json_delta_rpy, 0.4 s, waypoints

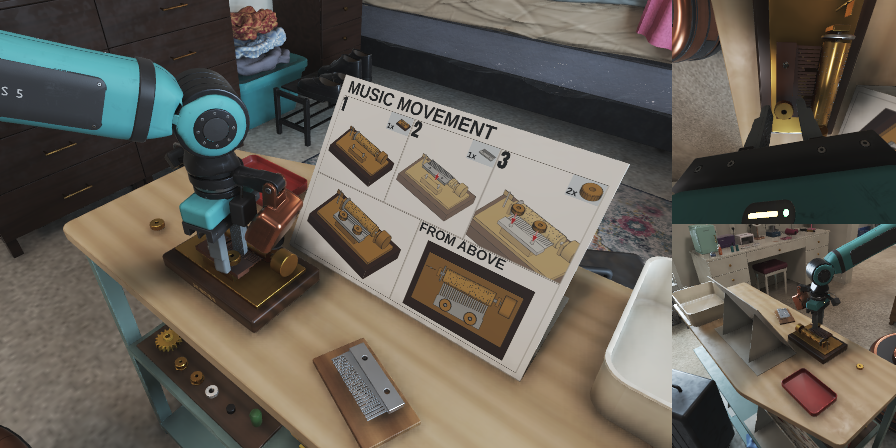R 664 -162 841, 0 1 -100, 91 41 1, 34. Camera 443 -643 1304, 52 59 -62, 75 -66 1

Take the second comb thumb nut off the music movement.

{"arm": {"position": {"x": 0.2, "y": 0.5, "z": -0.7}, "rotation": {"roll": -0.2, "pitch": 0.3, "yaw": -60.8}}}
